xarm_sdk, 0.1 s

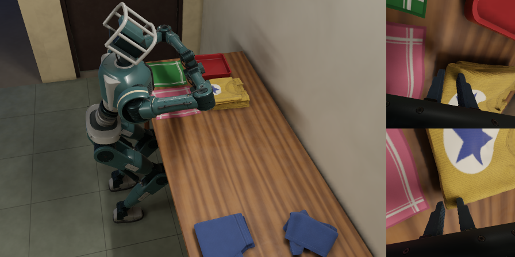R 444 -47 66, 37 -1 -93, 93 -1 37, 23. L 448 113 67, 37 1 -93, 93 0 37, 23. Base. Camera -85 -1481 1384, 22 67 -71, 96 -26 5
right.set_servo_cartesian([444.3, -47.2, 65.9, 158.0, 0.3, 89.2])
right.set_gripper_position(176)
left.set_servo_cartesian([448.0, 112.7, 66.7, 158.0, -0.6, 90.3])
left.set_gripper_position(176)
base.move(0.0, 0.0, 0.0)

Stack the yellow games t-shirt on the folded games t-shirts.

right.set_servo_cartesian([432.1, -47.2, 67.2, 162.6, 0.6, 89.3])
right.set_gripper_position(153)
left.set_servo_cartesian([435.7, 112.6, 68.0, 162.6, -0.7, 90.2])
left.set_gripper_position(153)
base.move(0.0, -0.1, 0.0)
